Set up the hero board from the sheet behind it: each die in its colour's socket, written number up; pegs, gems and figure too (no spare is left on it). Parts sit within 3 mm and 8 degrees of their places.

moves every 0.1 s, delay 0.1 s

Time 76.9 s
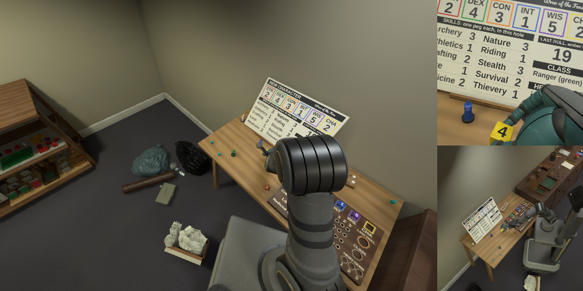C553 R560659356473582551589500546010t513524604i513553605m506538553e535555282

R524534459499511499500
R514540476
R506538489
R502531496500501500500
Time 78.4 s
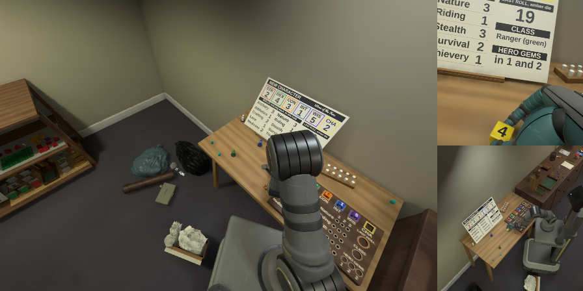C553 R566676345479582553593500538010t514524604i513553605m506538552e535565293

R501501501501499500500
R501502501503499500500
R501504501
R500505500
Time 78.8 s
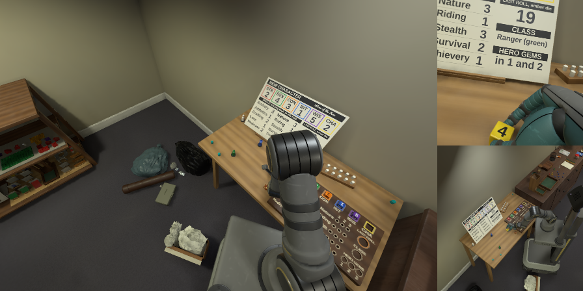C553 R566677346479581554592499538010t514524604i513553605m506538552e535566294

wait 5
Rt500508498i501492498
Rt500503499i500497499
Rt500499500i500501500
Rt500499500i500501500
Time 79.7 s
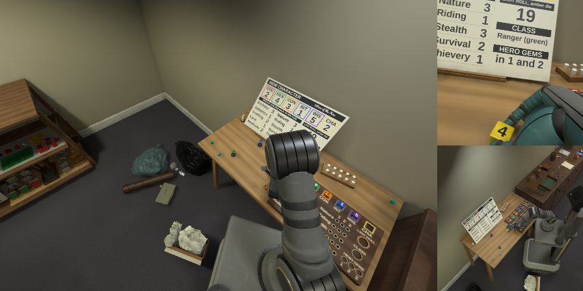C553 R566678345479581555592499538012t514522604i513555605m506538552e535567295

Rt500498500i500502500
Rt500498500i500502500
Rt500494500i500506500m500499501
Rt500495500i500506500m500499505
hold
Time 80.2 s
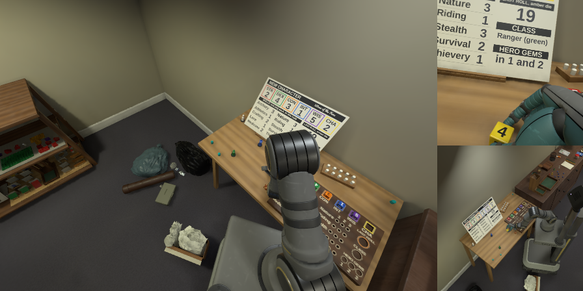C553 R566678345479581555592499538017t513519604i513559605m506538553e535567295

Rt499499500m499500505
R501499500m499500505
R501492500m500500504
R501485500500499500500m500500502
